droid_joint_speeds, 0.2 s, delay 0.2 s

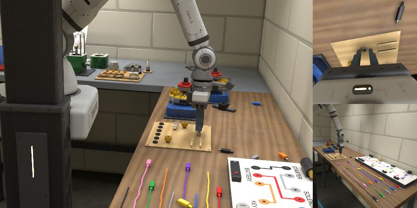R joints 91 39 117 0 24 12, 54 -465 37, 0 0 -100, -98 22 0, 24. Torso joints 548. Base. Camera -1195 -299 473, 96 -2 -28, -1 -100 4

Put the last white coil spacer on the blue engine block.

[0.00, 0.03, -0.01, 0.00, -0.02, 0.00, 0.78, 0.000, 0.000, 0.000, 0.00]
